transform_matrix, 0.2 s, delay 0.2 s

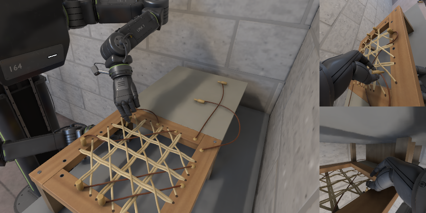R 423 35 848, 77 -9 63, 42 82 -40, 6, tips 12 26 105, 13 53 105, 5 36 62, -9 34 56, -18 33 50. L 443 34 916, 22 10 -97, -58 81 -5, 3, tips 13 -27 104, 13 -49 105, 6 -38 52, -9 -35 47, -18 -35 43. Base. Camera 731 -315 1261, -39 73 -56, 87 49 3
right matrix: 0.476 0.418 0.774 0.423 -0.571 0.816 -0.090 0.035 -0.669 -0.398 0.627 0.848; gripper: 0.006; thumb: 0.012 0.026 0.105; index: 0.013 0.053 0.105; middle: 0.005 0.036 0.062; ring: -0.009 0.034 0.056; little: -0.018 0.033 0.050
left matrix: -0.782 -0.582 0.223 0.443 -0.576 0.811 0.100 0.034 -0.239 -0.050 -0.970 0.916; gripper: 0.003; thumb: 0.013 -0.027 0.104; index: 0.013 -0.049 0.105; middle: 0.006 -0.038 0.052; ring: -0.009 -0.035 0.047; little: -0.018 -0.035 0.043
base: 0.000 0.000 0.000

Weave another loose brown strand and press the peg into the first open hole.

right matrix: 0.487 0.420 0.766 0.423 -0.578 0.812 -0.078 0.039 -0.655 -0.404 0.639 0.850; gripper: 0.007; index: 0.012 0.053 0.105; ring: -0.009 0.034 0.055; little: -0.017 0.033 0.050
left matrix: -0.629 -0.664 0.405 0.443 -0.734 0.678 -0.029 0.045 -0.255 -0.316 -0.914 0.896; gripper: 0.000; thumb: 0.013 -0.034 0.102; index: 0.014 -0.041 0.103; ring: -0.009 -0.034 0.048
